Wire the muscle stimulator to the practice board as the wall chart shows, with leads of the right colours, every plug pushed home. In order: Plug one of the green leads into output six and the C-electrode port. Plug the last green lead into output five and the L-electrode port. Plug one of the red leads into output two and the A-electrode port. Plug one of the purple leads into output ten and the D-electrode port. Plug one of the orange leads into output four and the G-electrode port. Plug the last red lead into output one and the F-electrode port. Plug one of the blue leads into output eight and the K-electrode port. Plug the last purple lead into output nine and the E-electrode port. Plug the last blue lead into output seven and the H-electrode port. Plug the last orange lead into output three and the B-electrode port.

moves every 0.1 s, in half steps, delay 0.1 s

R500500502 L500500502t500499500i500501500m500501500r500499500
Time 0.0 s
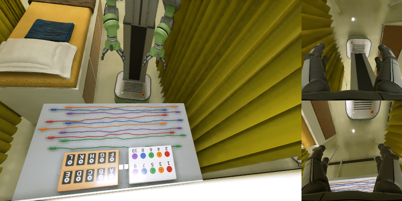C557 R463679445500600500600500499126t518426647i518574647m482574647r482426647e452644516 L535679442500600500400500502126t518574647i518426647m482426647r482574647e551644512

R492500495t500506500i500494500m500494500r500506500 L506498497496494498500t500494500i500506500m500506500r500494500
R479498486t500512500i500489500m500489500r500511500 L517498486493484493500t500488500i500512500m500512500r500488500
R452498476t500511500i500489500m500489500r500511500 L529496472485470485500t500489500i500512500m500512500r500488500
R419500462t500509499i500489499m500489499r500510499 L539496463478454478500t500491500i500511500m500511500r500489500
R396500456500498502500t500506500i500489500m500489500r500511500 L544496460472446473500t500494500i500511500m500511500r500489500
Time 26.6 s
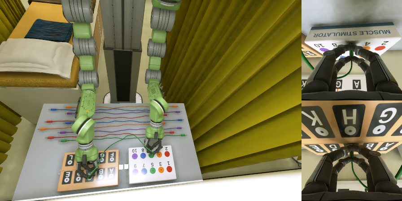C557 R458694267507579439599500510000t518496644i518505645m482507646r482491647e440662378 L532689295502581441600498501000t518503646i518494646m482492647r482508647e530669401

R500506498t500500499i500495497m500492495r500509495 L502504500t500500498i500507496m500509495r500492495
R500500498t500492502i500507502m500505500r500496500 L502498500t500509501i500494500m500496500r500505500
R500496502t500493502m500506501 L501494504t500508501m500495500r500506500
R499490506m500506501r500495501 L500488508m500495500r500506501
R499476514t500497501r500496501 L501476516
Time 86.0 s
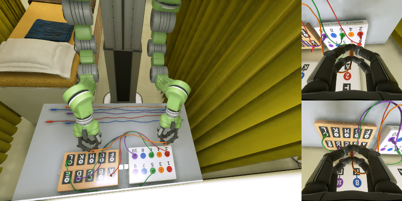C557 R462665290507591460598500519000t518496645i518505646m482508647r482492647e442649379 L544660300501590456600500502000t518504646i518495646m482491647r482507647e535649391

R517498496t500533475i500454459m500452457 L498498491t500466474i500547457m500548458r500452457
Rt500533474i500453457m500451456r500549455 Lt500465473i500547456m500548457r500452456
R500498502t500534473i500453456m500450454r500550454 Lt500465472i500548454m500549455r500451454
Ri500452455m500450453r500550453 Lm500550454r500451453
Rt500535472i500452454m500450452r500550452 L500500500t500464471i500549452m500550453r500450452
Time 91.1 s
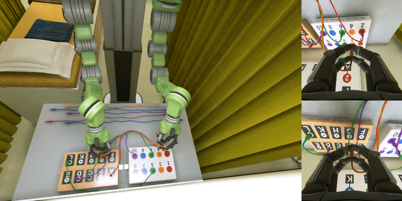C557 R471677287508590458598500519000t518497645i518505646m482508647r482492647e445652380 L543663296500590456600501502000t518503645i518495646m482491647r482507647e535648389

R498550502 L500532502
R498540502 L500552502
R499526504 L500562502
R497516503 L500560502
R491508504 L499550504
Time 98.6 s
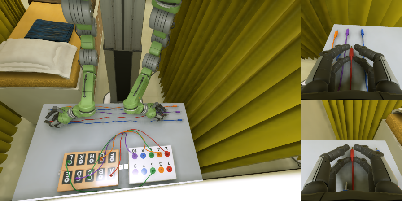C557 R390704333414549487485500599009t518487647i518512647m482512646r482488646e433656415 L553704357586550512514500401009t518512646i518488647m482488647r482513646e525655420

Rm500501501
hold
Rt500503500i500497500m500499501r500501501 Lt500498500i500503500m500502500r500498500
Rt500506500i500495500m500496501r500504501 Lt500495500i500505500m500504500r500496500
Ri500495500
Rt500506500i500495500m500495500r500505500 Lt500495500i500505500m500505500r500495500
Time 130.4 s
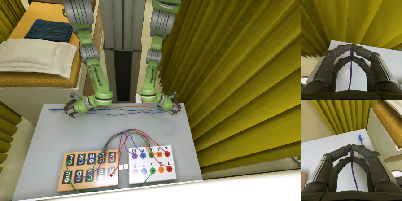C557 R416685341421561497507514599000t518495646i518505646m482508647r482493647e435649415 L571683357579561504518483403000t518504645i518494645m482492646r482508646e529654431

R505458458469534471500t500522487i500469479m500466478r500534478 L469452455462480527500i500529482m500530482r500470482
R507462459469534471500t500522486i500468478m500465477r500535477 L467458454464480527500t500480488i500530481m500531481r500469481
R508466455469534471500t500523485i500467477m500464476r500536475 L465464452465480529500t500479487i500531480m500532479r500468479
R508472453469534471500t500524485i500466476m500463475 L464470447467478530500t500478486i500532478m500533478r500467478
R508476451469534471500t500524485i500465475m500462474r500537474 L463472445469478530500t500477486i500533478m500534477r500466477
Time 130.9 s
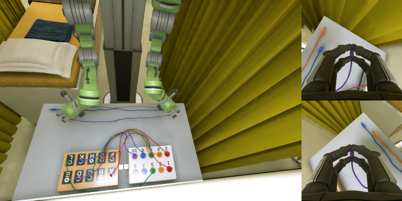C557 R418676329439579500544534583000t518496645i518505646m482508647r482493647e437645403 L561673343561579493543460419000t518504645i518495645m482492646r482509646e529651420

R510476451469534473500t500525484i500464474m500461473r500538472 L460472447469480530500t500477485i500534477m500535476r500465476
R510476451469534473500t500526483i500463473m500461472r500539471e495486464 L460474447469480530500t500476485i500535476m500536475r500464475
R510474451469534471500i500463472m500460471r500540470e493484466 L461474445471478531500t500475484i500536475m500537474r500463474e500498473
R512476452469534471500t500527482i500462471m500459470r500541469 L461472445474478533500t500475483i500536473m500537473r500462473
R512476452469534471500t500527481i500461470m500458468r500542468 L461472445476478534500t500474483i500537473m500538472r500461472
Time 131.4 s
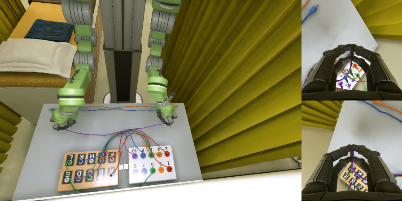C557 R422670315461592492576538553000t518496645i518505646m482508647r482493647e436642392 L550666327540590480569456442000t518504645i518495645m482492646r482509646e528648408

R513478450469534471500t500528480i500460468m500457467r500543466e490506469 L459474442476478534500t500473482i500538472m500539471r500460471e502496472
R513480448469532471500t500529480i500459467m500456466r500543465 L459478442476478534500t500473481i500539470m500540469r500459469
R515482448467534473500t500529479i500459466m500456464r500544464 L459480442480478535500t500472480i500540469m500541468r500459468
R516486446467534473500t500530479i500458465m500455464r500545463 L457484442482480537500i500540468m500542467r500458467
R516492442469534471500t500530478i500457464m500454462r500546462 L456492437481480539500t500471479i500541467m500542466r500457466
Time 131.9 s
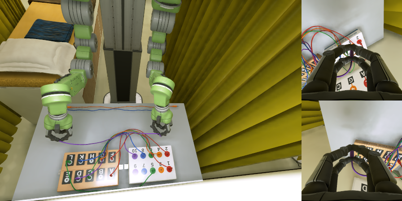C557 R426666300480595474596524515000t518496645i518505646m482508647r482493647e434645383 L538661310516594468590473467000t518504645i518495645m482492646r482509646e529645395

R518496436469534471500t500531477i500456462m500454461r500546460 L451496430483480539500t500470479i500542466m500543465r500456465
R520500426472530476500i500456461m500453459r500547459 L444500419487482534500t500470478i500543465m500544464r500456464
R522502417476524480500t500532476i500455460m500452459r500547458 L439500411490486527500t500469477i500543463m500545462r500455462
R519500418484514486500t500533475i500455459m500452457r500548457 L441500414493492515500i500544462m500545461r500454461
R515500428493506494500t500533474i500454458m500451456r500549455 L447502423494498507500t500468476i500545461m500546460r500454460
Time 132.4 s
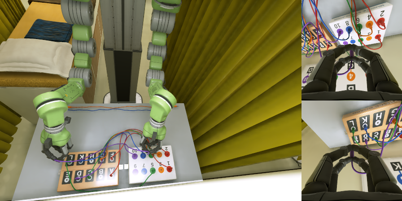C557 R432665279492589456599502485000t518496645i518505646m482508647r482493647e434650373 L523660288494591459599499484000t518503645i518495645m482492646r482509646e529646380

R512498443496502499500t500534474i500453457m500451455r500549455 L458502440t500468475i500545460m500546459r500453459
R511498459t500534473i500453456m500450454r500550453 L468502458t500467475i500546459m500547458r500452458
R507498475t500535472i500452454m500449452r500550452 L481502475t500466473i500546457m500548456r500452456
R504498489 L490500488i500547456m500548455r500451455
R503498497 L497500497t500466472i500547455m500549454r500451454
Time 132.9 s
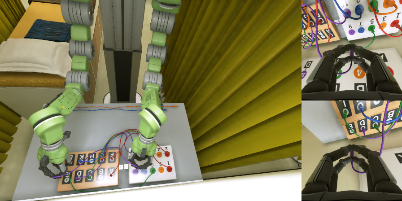C557 R434665266492589454599500484000t518496645i518505646m482508647r482493647e435645363 L513661275493591458599500484000t518503645i518495645m482492646r482509646e524640370

L500500502
L500500502
hold
Le498506489
hold
hold
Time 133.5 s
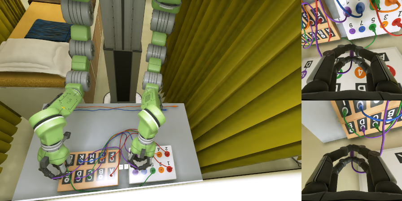C557 R435665265492588454599501484000t518496645i518505646m482508647r482493647e435644363 L513661274493590458599500484000t518503644i518494645m482492646r482509646e524640370

hold
hold
hold
L501498504
L503498505
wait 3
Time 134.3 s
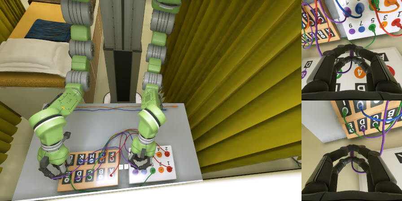C557 R435665265492588454599501484000t518496645i518505646m482508647r482493647e435644363 L513661275493590458599500484000t518503644i518494645m482492646r482509646e524640370

R502514502 L500514502
R501534504498500498500 L500532500502500500500
R501550504 L500548502
R500558502 L502556502
R500560502 L502562502
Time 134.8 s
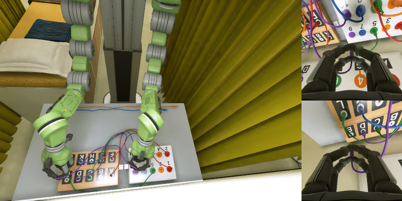C557 R435674265493588454599499484000t518496645i518505646m482508647r482493647e435648365 L513669274493591459599501484000t518503644i518494645m482492646r482509646e524642370

R499558504 L502558502
R501550504 L501550504
R502538502 L499538504
R502526502 L499526504
R500516502 L502516502
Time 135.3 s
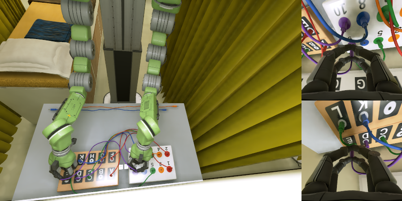C557 R435687265493588454599499484000t518496645i518505646m482508647r482493647e435653368 L513683274493591459599501484000t518503644i518494645m482492646r482509646e524649374

R499510504 L502510502
R500508502 L502508502
R502508502 L499508504
R502506502 L500506502
L502504502
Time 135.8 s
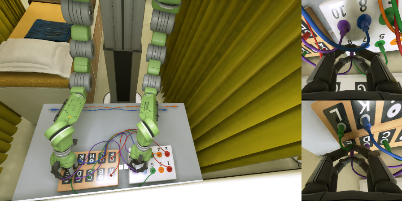C557 R435690265493588453599499484000t518496645i518505646m482508647r482493647e435654369 L513685274493591458599501484000t518503644i518494645m482492646r482509646e524650375

hold
hold
hold
R500508502 L500508502
R500514502 L500516502
R502518502 L502520502
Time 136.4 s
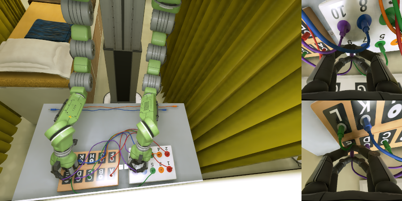C557 R435691265493588453599499484000t518496645i518505646m482508647r482493647e435655369 L513686274493590458599501484000t518503644i518494645m482492646r482509646e524650375

R502520500 L502520500t500466473
R502524500 L502526500
R502528500 L502532500
R500530498 L502534500
R500534498 L502536500
